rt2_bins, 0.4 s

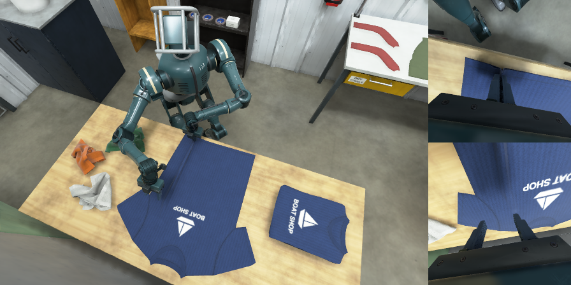R 558 -453 929, 23 -27 -94, 76 65 0, 59. L 329 -123 827, 1 0 -100, 77 64 0, 4. Base. Camera 934 -297 1936, -42 21 -88, 49 87 -3

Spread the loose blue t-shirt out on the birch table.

0 128 128 128 128 128 128 119 119 139 141 127 130 128 255 128 128 128
